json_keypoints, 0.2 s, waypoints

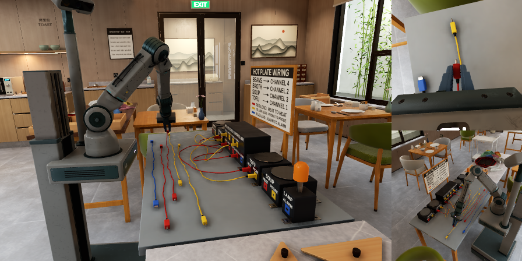R 321 432 71, 1 49 -87, 100 -1 0, 14. Base. Camera 434 -1094 441, 4 97 -24, 100 -5 -3
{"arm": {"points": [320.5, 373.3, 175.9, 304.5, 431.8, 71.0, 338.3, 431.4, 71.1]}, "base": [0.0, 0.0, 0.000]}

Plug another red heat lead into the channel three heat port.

{"arm": {"points": [338.7, 344.3, 215.8, 339.9, 403.4, 110.9, 359.6, 399.7, 110.9]}}
